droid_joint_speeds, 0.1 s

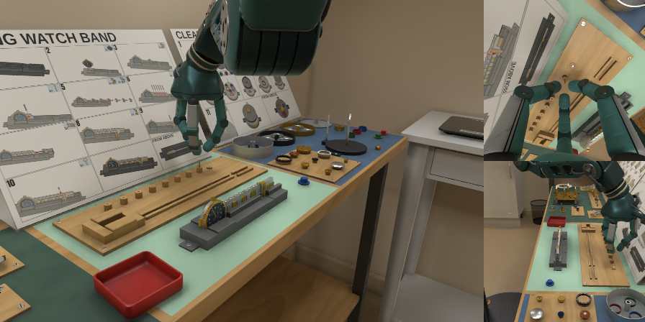R joints 64 33 66 28 -71 134, 356 -454 63, -1 0 -100, -94 35 1, 14, tips 0 -15 152, 14 8 152, -13 8 152. Torso joints 779. Base. Camera 88 206 295, 25 -90 -35, -96 -28 3

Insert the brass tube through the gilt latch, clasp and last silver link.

[0.00, 0.01, -0.03, 0.00, 0.01, 0.00, 0.91, 0.000, 0.000, 0.000, 0.000, 0.000, 0.000, 0.000, 0.000, 0.000, 0.000, 0.000, 0.000, 0.00]
